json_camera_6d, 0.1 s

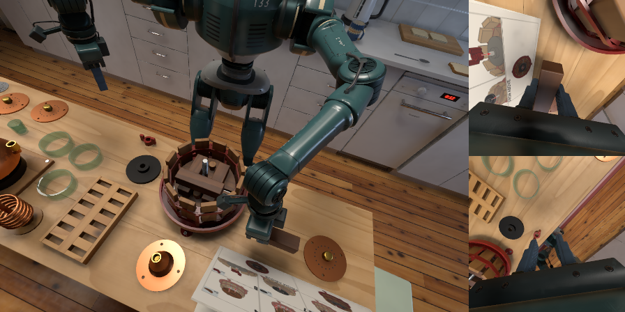R -380 -211 618, -14 59 79, -54 -72 44, 34. L 72 184 535, 9 66 75, 35 -72 60, 33. Base. Camera 653, 11 -59 -80
{"right": {"position": [-0.380, -0.211, 0.618], "rotation": [-0.832, 0.367, -0.416, -0.537, -0.718, 0.443], "gripper": 0.034}, "left": {"position": [0.072, 0.184, 0.535], "rotation": [-0.933, -0.208, 0.292, 0.348, -0.724, 0.595], "gripper": 0.033}, "base": [0.000, 0.000, 0.000]}

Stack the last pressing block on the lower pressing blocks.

{"right": {"position": [-0.380, -0.211, 0.619], "rotation": [-0.832, 0.367, -0.416, -0.538, -0.717, 0.443], "gripper": 0.034}, "left": {"position": [0.062, 0.141, 0.506], "rotation": [-0.933, -0.208, 0.292, 0.348, -0.727, 0.592], "gripper": 0.000}, "base": [0.000, 0.000, 0.000]}
